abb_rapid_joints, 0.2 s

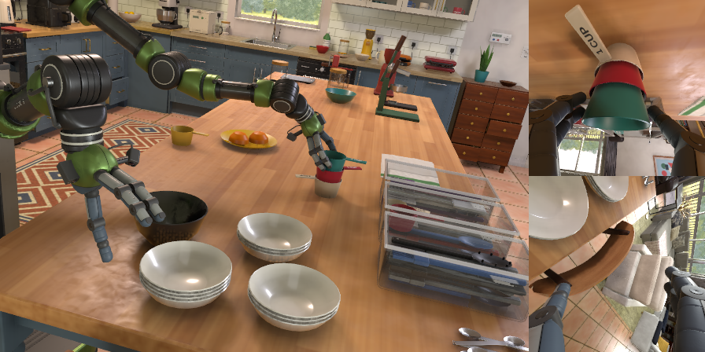R joints 12 49 68 0 -109 0, 818 -370 1110, 72 -14 -67, 66 -13 74, 126, tips 0 -75 146, 12 74 147, -12 74 147. L joints 12 53 41 -40 -55 -75, 881 436 1029, 65 0 -76, 0 100 0, 86, tips 0 52 146, 12 -50 147, -12 -52 147. Torso joints 666. Camera 1229 -852 1471, -37 86 -37, 89 44 13
T_ROB_R: MoveAbsJ [11.7,49.3,67.9,0.4,-109.5,-0.3], vmax, fine, tool0;
T_ROB_R: g_MoveTo 126.1;
T_ROB_R: Set_thumb [0.0,-74.8,145.6];
T_ROB_R: Set_index [11.5,73.6,146.7];
T_ROB_R: Set_middle [-11.5,73.6,146.7];
T_ROB_L: MoveAbsJ [12.4,53.4,40.6,-40.1,-54.6,-75.0], vmax, fine, tool0;
T_ROB_L: g_MoveTo 85.7;
T_ROB_L: Set_thumb [0.0,52.0,146.0];
T_ROB_L: Set_index [11.5,-50.0,147.1];
T_ROB_L: Set_middle [-11.5,-51.6,147.1];
Set_torso [666.4];

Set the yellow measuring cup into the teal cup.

T_ROB_L: g_MoveTo 92.6;
T_ROB_L: Set_thumb [0.0,55.3,145.8];
T_ROB_L: Set_index [11.5,-54.3,146.8];
T_ROB_L: Set_middle [-11.5,-54.6,146.9];
